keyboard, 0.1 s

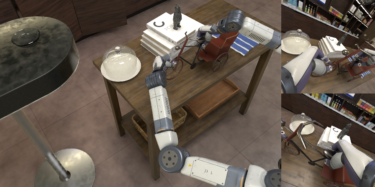R 242 859 1009, -24 97 -9, -56 -7 82, 0, tips 15 35 124, 23 53 125, 5 43 118, -12 48 122, -28 50 110. L 94 859 901, 72 45 52, 59 0 -81, 0, tips 15 -34 125, 16 -53 126, 7 -44 64, -10 -41 57, -22 -41 52. Base. Camera 1064, -5 77 64, 100 7 0

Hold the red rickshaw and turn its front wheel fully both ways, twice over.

L> z7 thumb 0 5 0 index -1 -7 0 middle 0 0 2 ring 0 0 1
